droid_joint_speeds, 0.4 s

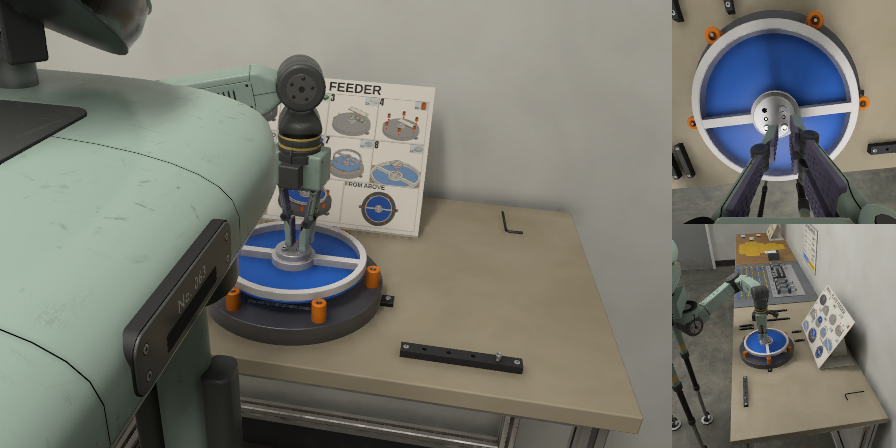R joints -46 107 69 115 65 100 -68, 609 -111 113, 0 0 -100, -13 -99 0, 14. Torso joints 602. Base. Camera -261 -306 589, 88 14 -45, 17 -98 4

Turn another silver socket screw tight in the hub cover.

[-0.05, 0.19, 0.13, -0.02, -0.11, -0.18, -1.82, 1.00, 0.002, 0.000, 0.000, 0.000]
